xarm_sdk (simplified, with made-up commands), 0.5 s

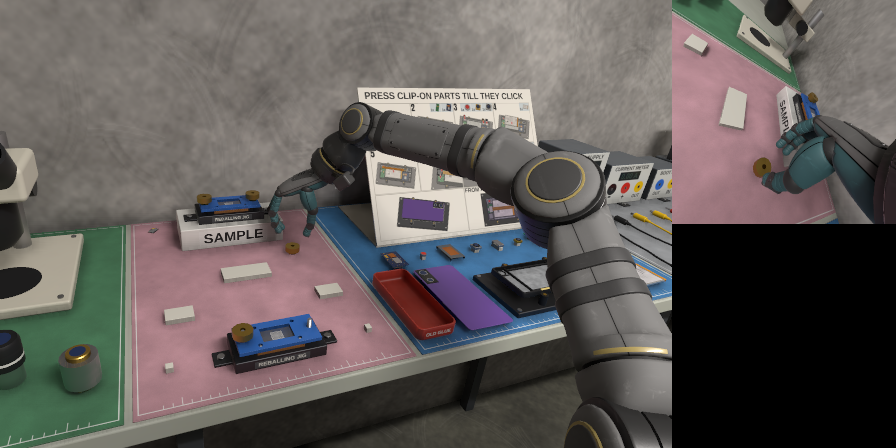R 614 -155 49, 0 0 -100, 90 45 0, 36, tips 12 15 105, 20 64 106, 5 63 106. Base. Camera 107 358 407, 57 -70 -43, -75 -65 7
arm.set_servo_cartesian([613.7, -154.9, 48.9, -179.9, -0.1, 116.4])
arm.set_gripper_position(377)
arm.move_thumb(12.5, 15.2, 104.8)
arm.move_index(19.9, 63.7, 105.6)
arm.move_middle(5.0, 63.4, 105.8)
base.move(0.0, 0.0, 0.0)

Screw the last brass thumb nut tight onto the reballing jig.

arm.set_servo_cartesian([614.3, -156.1, 26.6, -179.9, 0.0, 116.3])
arm.set_gripper_position(381)
arm.move_thumb(12.8, 15.8, 104.8)
arm.move_index(19.8, 63.3, 105.6)
arm.move_middle(5.0, 63.5, 105.8)
base.move(0.1, 0.0, 0.0)
